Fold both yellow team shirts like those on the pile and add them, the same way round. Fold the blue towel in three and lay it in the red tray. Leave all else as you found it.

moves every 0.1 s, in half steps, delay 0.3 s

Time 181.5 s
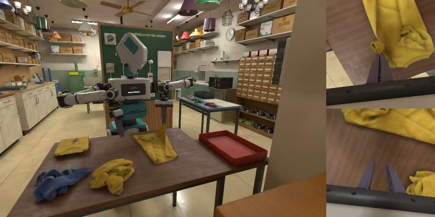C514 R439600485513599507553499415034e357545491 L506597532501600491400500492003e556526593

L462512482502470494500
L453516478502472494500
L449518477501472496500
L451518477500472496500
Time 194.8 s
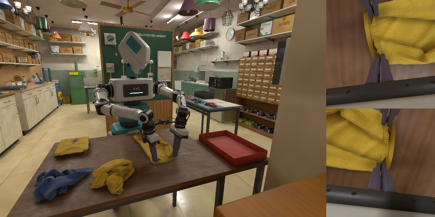C514 R493623452516598507544500410006e416553482 L521623466485599492456501590004e532548546

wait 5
R499496502 L499494502
R497486503 L499484504
R495470507 L500470506499500502500e518480509
R492456510501500498500 L496456509e522470510
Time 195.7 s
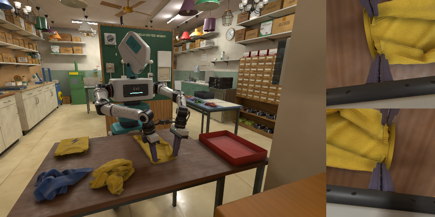C514 R493623452516598507544500410003e416553482 L521623466485599492456501590003e532548546

R491448514 L497448514
R490446515 L494444517
R489448517 L495446519501500503500
R489450519503500499500 L494450521
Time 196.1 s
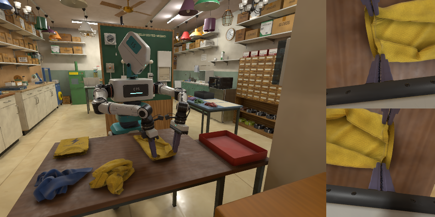C514 R491614454517598507543499410003e411550480 L520615468485598492456501590003e537543549

R487454523 L492452522
R488454527 L488456526500500500500
R485456533 L486456531
R484456537 L484456537
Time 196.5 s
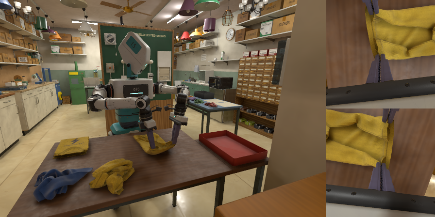C514 R489603458518598508543499410003e407546478 L519603473484598492456500590003e542538553

R483458541 L482458542e526474527
R481462544 L481462546e526474529
R481470546 L481470546e524482528
R480478548 L479478545e522490527
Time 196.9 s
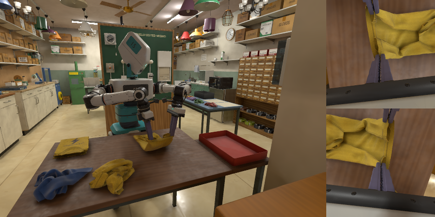C514 R486594466518598508543499410003e402542477 L515594481484598491456501590003e548533558

R478484547500500500500 L479484545500500500500e523492530
R477490549498500499500 L477488549498500499500e522488532
R478492552496500499500 L477492551496502499500e522492532
R478492552496500499500 L478492552496502499500e520492531
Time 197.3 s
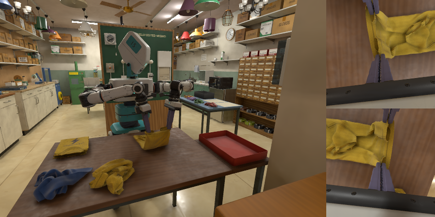C514 R481588476518598507543499410003e396540476 L511588491484598491456501590003e553529565

R478494554496498499500 L478494554498500499500
R475498555 L475496555498500499500
R475498555498500499500 L475496555496500499500
R476498553496500499500 L476498553496500499500
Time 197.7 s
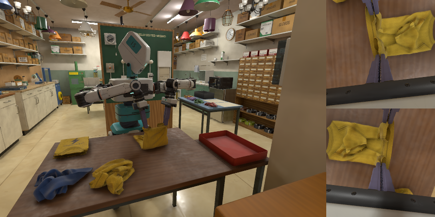C514 R476587488520598504543495410003e391540476 L506587502485598488456505590003e558527572

R477504551496500499500 L477504551498500499500
R477512551496500499500 L477512551498500499500
R477522551 L477522551496500499500
R478530552498500499500 L476530553497500497500
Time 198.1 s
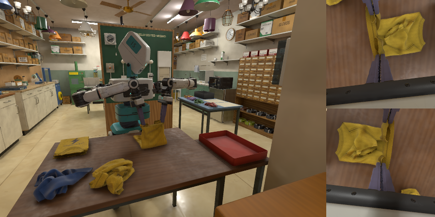C514 R471587499521598501543491410003e388540475 L501586514487598485456508589003e561527578

R478536552496500499500 L479536550497500497500e509506516
R478538547496500499500 L480540548496500499500e507506515
R479540544496500499500 L479540544496500499500
R483542539496500499500 L482540538
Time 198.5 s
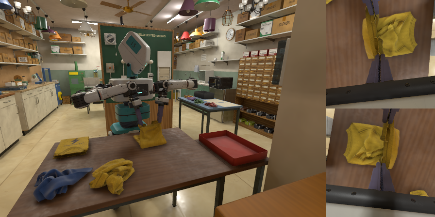C514 R467592509522598499543489410003e387542475 L496591524488598482456511589003e563528581

R485544535 L485544535498502499500
R485546533 L485546533
R485550533 L485552533500500500500
R486554531 L486554531
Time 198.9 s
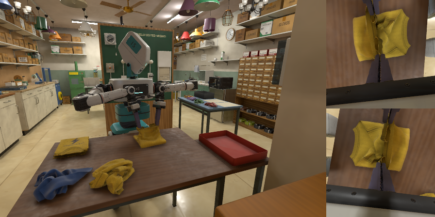C514 R462602519523597495543486411003e389547476 L492602533489597479457514589003e565532584

R488552527e503528503 L488552527
R489546524 L489546524
R492536516 L491536518
R494524511 L493524512
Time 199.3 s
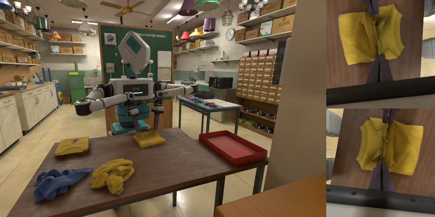C514 R459613526523597496543486411003e390554477 L489613540489597479457514589003e565539583

R495512507 L498512506
hold
hold
hold
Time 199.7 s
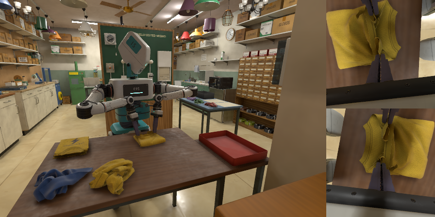C514 R458619529523597496543486411003e390558478 L487619543489597479457514589003e564543582

R499500502502500501510 L499500502502500501510
R499502504504500501500 L499500504504500501500
R498502506504500501500 L498502506504500501500
R497502507504500501517 L497502507504500501516
R496502509506500502500 L496502509506500502500
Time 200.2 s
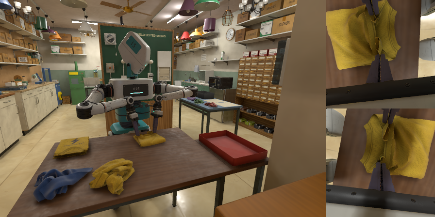C514 R458619529523597497543487411003e390558478 L487619543489597481457513589003e564543583

R495500507506500502506 L495500507505500504505
R497494503504500501500 L498494506503500503500
R495484502503500503505 L500484504504500501505
R494472500505500504500 L501472503506500502500
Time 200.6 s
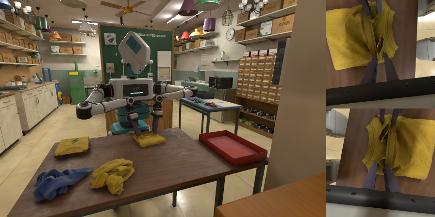C514 R457619531521598500543491410025e389558478 L486619545487598484457509590024e565543583

R494464500506500502505 L501464503506500502505
R494460500506500502500 L501460503506500502500
R496460500506500502505 L502460505506500502505e502472507
R496470500505500504500 L503468503506500502500e504472508
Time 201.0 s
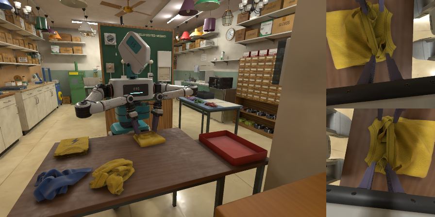C514 R456614531520598504543495410035e388555477 L487614546485598487456505590034e565540584

R496480500505500504500 L499478502506500502500e503484503
R498488499 L500490500
R500496500 L500498500502500501500
hold
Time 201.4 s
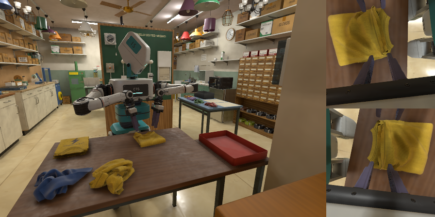C514 R455607531517598507543499410040e388551476 L487606547484598491456501590039e565535585

hold
hold
R501502496 L501500498 B499500500
R505502493 L505500493 B496500500
R506500489 L506500489 B493500500
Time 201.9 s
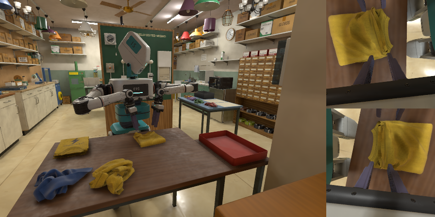C514 R455606531517598508543500410040e387551476 L487606546483598492456500590039e565535585

R507500486 L507500486 B491500500
R510500480 L511500481 B489500500
R513500477 L513500477 B487500500
R515500476 L514500475 B486500500
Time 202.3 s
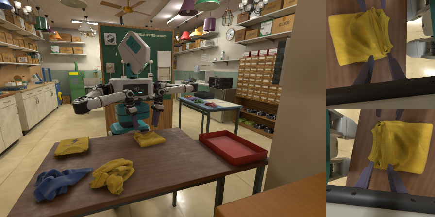C514 R455606531517598508543500410040e386551478 L487606547483598492456500590039e565535587

R515500476 L514500475 B486500500
R514500475 L514500475 B486500500
R514500475 L514500475 B486500500
R512498479 L512500479 B488500500
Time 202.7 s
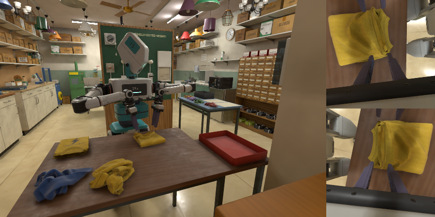C514 R455606531517598508543500410040e383551482 L487606547483598492456500590039e562535591

R509498482 L510500485 B490500500
R507500486 L507500488 B493500500
R505502491 L504500491 B495500500
hold
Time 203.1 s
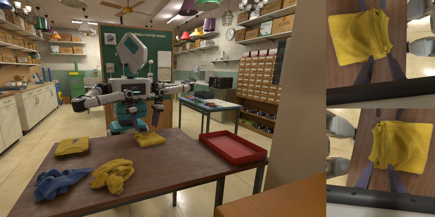C514 R455606531517598508543500410040e379551488 L487606547483598492456500590039e558536597

R500500500
hold
hold
hold
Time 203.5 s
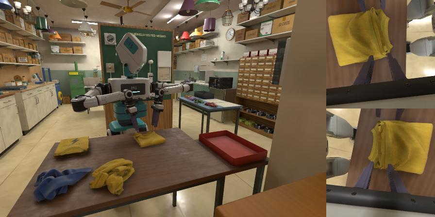C514 R455606531517598508543500410040e378551489 L487606547483598492456500590039e558536597

R498504499496500500505 L497504501497500497503
R497510501493500502511 L497510503494500493504
R496518505493500502500 L493518506492500493500
R493526506493500502506 L491526507495500492500
R492530504491500501500 L490530509495500492500
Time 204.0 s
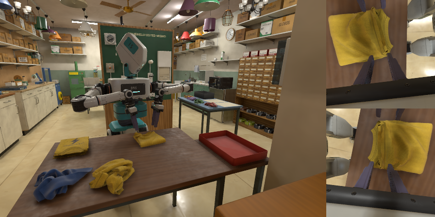C514 R454607531517598507543499410040e378551489 L487607547484598491456501590039e558536597

R494532504491500501506 L491530507492500493503
R496530505492500499500 L493530506492500493500
R497528503494500500500 L495528502494500493500
R497526501496500500500 L497526501498500495500
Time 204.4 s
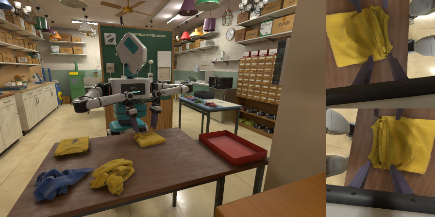C514 R453613532516599500543493410063e381553490 L485612548491599485457509590046e556538594

R498524499 L499526502499500497500
R500524500 L500524500
R500522500 L500522500
R500516500 L500518500
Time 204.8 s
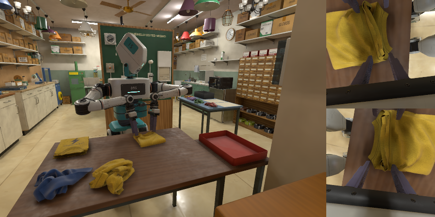C514 R452619533516599496543489410063e382556490 L484619549495598482457514589046e555542591

R501512498 L500512500
hold
L500502500
hold
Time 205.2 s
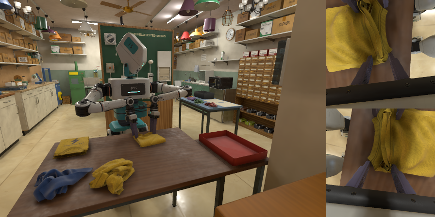C514 R453623533516599495543489411063e381558491 L484623549495598482457515589046e555544591

R500502500
R500502500500500500492 L500502500500500500496
R499502502
R499502504498500499490 L499502502498500499492
R498500506
R495500507498500499490 L499502504498500499500
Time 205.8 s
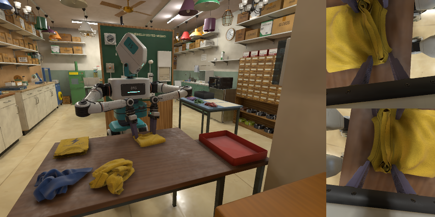C514 R452623532516599495543489411063e381558491 L484623549495598482457515589046e555544591

R495502507496500499490 L499500504498500499500
R497502507496500499497 L498500506498500499496
R498500506 L499502504498500499500
R498502506498500499494 L499502504498500499497
